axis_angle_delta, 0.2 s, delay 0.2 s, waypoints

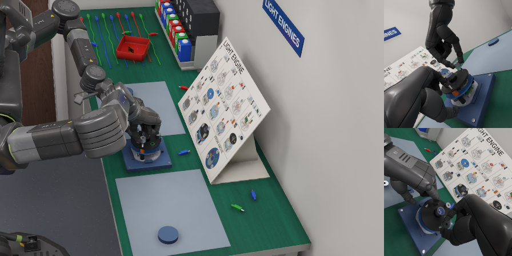R 464 -55 102, 2 1 -100, 88 48 2, 5, tips 15 32 124, 16 60 126, 6 44 66, -10 42 60, -21 41 54. L 463 24 61, 36 -40 -84, -57 62 -54, 28, tips 15 -17 125, 15 -77 125, 6 -44 75, -10 -40 66, -21 -39 60. Base. Camera 163 -1469 1246, 24 76 -60, 97 -25 8

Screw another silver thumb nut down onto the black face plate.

right position: 0.0 0.0 -1.2; rotation: 0.82 0.47 -0.34 0.1; gripper: 0.0; thumb: 0.0 0.5 -0.1; index: 0.1 -0.5 -0.1; middle: 0.0 0.0 0.0; ring: 0.0 0.0 0.0; little: 0.0 -0.1 -0.1
left position: 0.0 0.0 -0.3; rotation: 0.27 0.77 0.57 0.9; gripper: 2.7; thumb: 0.0 0.0 0.0; index: 0.0 0.4 -0.1; middle: 0.0 0.0 0.0; ring: 0.0 0.0 0.0; little: 0.0 0.0 0.0
base: 0.0 0.0 0.0
